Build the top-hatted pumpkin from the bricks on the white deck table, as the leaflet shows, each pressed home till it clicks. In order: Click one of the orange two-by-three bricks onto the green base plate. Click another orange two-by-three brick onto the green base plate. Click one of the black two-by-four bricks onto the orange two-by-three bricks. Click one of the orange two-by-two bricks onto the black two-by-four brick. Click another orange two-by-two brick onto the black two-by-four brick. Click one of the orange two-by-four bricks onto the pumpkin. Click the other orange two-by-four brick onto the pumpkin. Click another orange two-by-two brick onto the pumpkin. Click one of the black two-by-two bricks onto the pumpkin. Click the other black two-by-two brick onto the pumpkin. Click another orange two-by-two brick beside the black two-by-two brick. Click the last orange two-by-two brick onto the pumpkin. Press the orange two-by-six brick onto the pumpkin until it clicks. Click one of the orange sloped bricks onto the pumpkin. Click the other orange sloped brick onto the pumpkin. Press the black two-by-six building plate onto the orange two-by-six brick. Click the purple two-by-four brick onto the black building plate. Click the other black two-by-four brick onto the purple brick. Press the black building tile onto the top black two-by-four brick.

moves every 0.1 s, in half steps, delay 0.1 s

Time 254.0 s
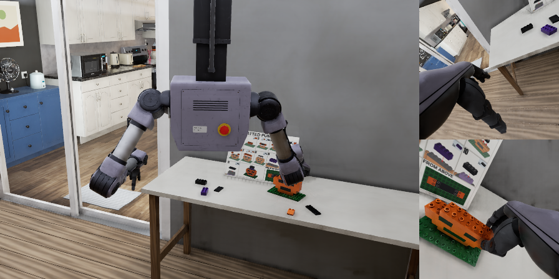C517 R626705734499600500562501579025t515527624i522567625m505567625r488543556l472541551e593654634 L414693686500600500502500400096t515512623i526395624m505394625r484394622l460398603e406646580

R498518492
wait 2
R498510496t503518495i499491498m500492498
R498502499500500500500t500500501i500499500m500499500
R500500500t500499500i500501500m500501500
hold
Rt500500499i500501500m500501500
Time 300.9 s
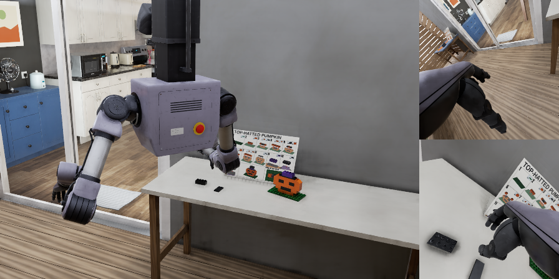C517 R509700771500600500544500590044t515517624i523576625m505576625r489540566l473538560e526655670 L352693622500600500553500415096t515512623i526395624m505394625r484394622l460398603e399645529

B503510527
hold
hold
hold
hold
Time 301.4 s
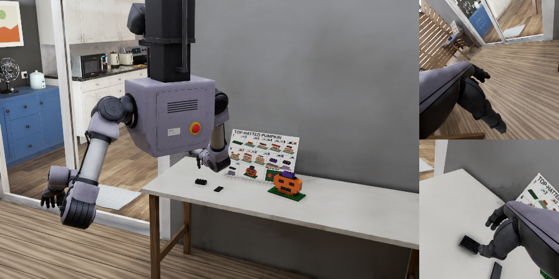C517 R494700772500600500538499592044t515517624i523576625m505576625r489540566l473538560e515655673 L348693614500600500558500418096t515512623i526395624m505394625r484394622l460398603e401645522

hold
R497518501
R497536501
R496554500
R495558501
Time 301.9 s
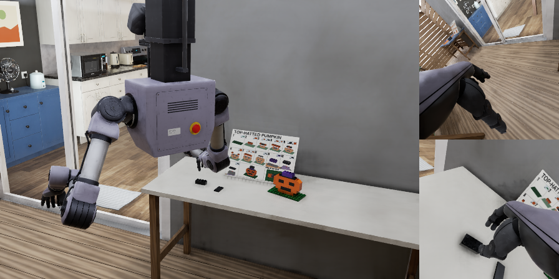C517 R494705773500600500538500592044t515517624i523576625m505576625r489540566l473538560e514656673 L348693614500600500558500418096t515512623i526395624m505394625r484394622l460398603e401646522

R496548500
R497532501
R498516499
hold
hold
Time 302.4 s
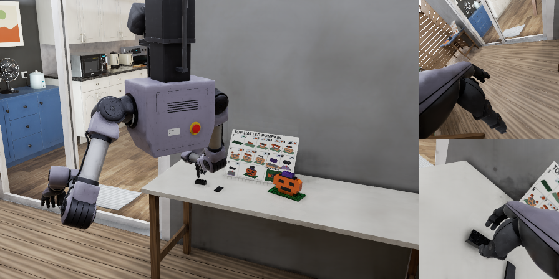C517 R493714773500600500538500592044t515517624i523576625m505576625r489540566l473538560e511656673 L348693614500600500558500418096t515512623i526395624m505394625r484394622l460398603e401646522

hold
R502516501
R503532502
R502538501
R500534500t500501500i500498500m500499500
R500530500t500505500i499495500m500495500
